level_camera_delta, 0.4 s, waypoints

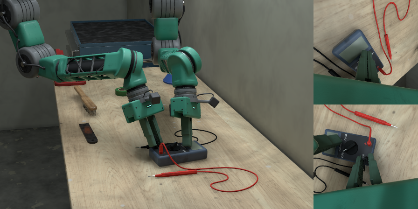R 2 570 1330, 34 89 -30, -67 0 -74, 15. L 87 578 1332, 3 90 -44, -43 -38 -82, 0. Camera 609, 0 32 95, 100 0 0

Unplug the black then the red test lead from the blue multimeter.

R499502500500500500485 L499522510503500500501
